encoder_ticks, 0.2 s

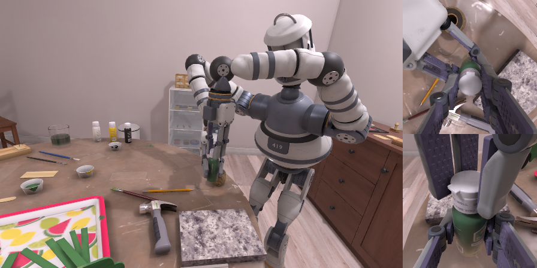R joints 158 30 29 134 -20 36 140, 463 -39 105, 65 63 -42, 70 -72 0, 30. L joints 157 -11 49 60 -28 -81 46, 457 -46 168, 0 0 -100, 3 100 0, 26. Torso joints 365. Camera 903 301 413, -70 -63 -33, -69 72 7
3847,2394,2373,3575,1826,2461,3641,30,3837,1925,2603,2728,1725,1130,2575,26,365

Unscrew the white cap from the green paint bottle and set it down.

3849,2338,2381,3601,1930,2561,3636,0,3840,1922,2594,2730,1736,1134,2912,0,366
